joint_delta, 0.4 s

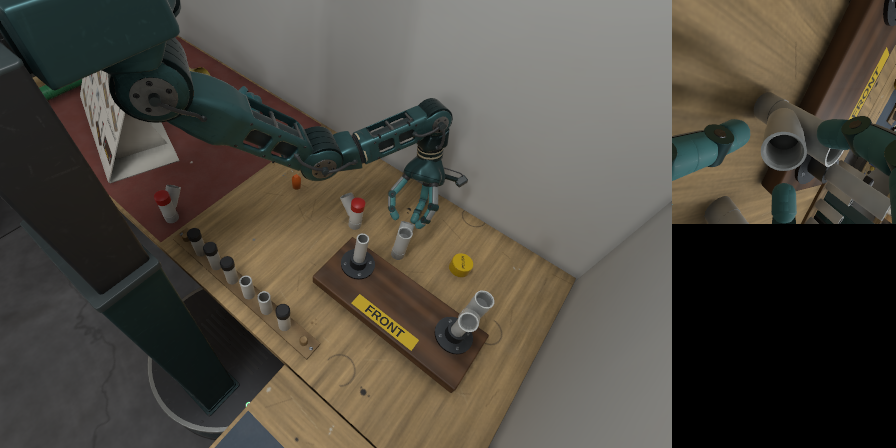R joints 30 42 63 -12 -100 140, 427 -321 84, -66 -25 -71, -74 6 67, 53, tips 0 -35 152, 30 17 152, -30 17 152. Torso joints 632. Base. Camera -143 -512 832, 47 34 -81, 64 -76 6

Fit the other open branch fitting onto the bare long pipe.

R511478514502510491488t500507499i492495498m508496498 B500500500
